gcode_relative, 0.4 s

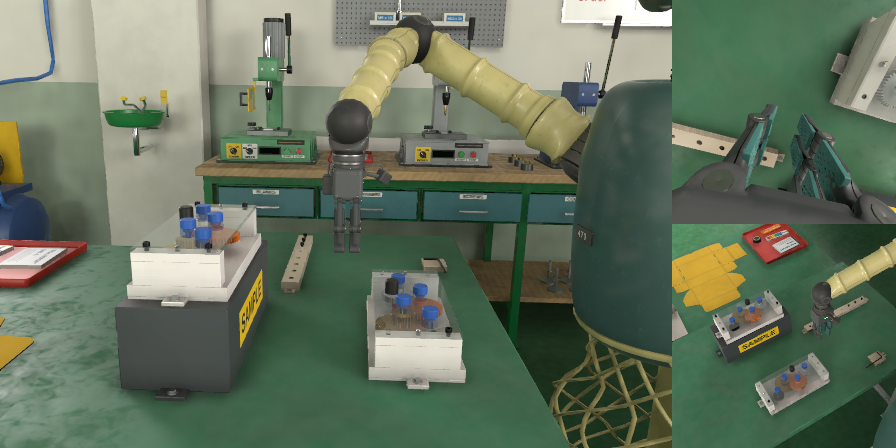R 639 -85 952, 0 0 -100, 12 99 0, 30. Base. Camera 761 1029 1271, -9 -97 -25, -100 8 2

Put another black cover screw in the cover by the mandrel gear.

G91 G1 X25.5 Y-90.1 Z-13.2 A0.3 B0.1 C11.3 S30.4
